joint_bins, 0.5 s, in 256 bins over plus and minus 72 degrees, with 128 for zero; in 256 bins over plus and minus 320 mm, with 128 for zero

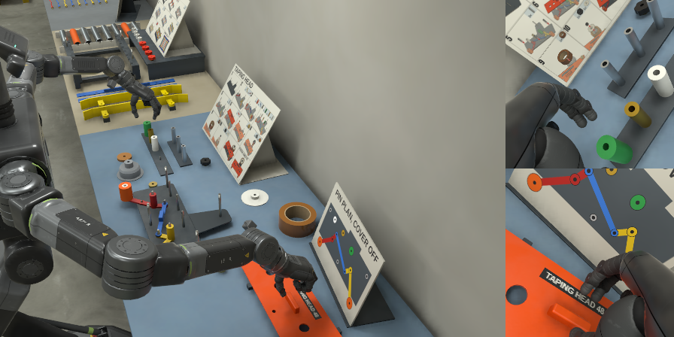R joints 89 61 -106 75 80 -37 22, 578 -438 74, 0 0 -100, 100 0 0, 38, tips 15 20 124, 24 73 125, 6 74 125, -10 40 66, -21 39 60. L joints 87 85 -101 73 123 -49 -51, 435 571 95, 0 0 -100, -91 42 0, 55, tips 15 -12 124, 24 -82 125, 7 -82 125, -10 -40 66, -21 -39 60. Torso joints 338. Base. Camera 128 -1243 1063, 32 76 -56, 92 -38 1

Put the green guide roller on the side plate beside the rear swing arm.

128 128 128 128 128 128 128 103 128 128 128 128 128 128 128 128 128 128 128 128 128 128 128 118 124 126 124 138 137 118 98 128 125 128 128 131 128 128 131 128 128 128 128 128 128 128 128 128 128 128
